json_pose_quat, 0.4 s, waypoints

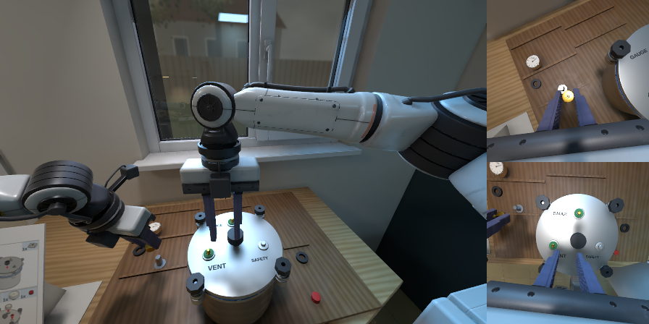R 420 11 235, 0 0 -100, -1 -100 0, 38. L 482 211 151, 40 -9 -91, -21 -98 0, 26. Base. Camera 162 -7 515, 91 -7 -41, -8 -100 0
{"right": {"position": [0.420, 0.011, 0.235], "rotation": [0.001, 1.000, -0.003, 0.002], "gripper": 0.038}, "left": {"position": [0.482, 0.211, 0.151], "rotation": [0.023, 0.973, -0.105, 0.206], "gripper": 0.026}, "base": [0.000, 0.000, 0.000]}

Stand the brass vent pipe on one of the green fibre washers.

{"right": {"position": [0.407, -0.102, 0.227], "rotation": [0.001, 1.000, -0.004, 0.001]}, "left": {"position": [0.438, 0.121, 0.197], "rotation": [0.067, 0.925, -0.318, 0.197], "gripper": 0.000}}
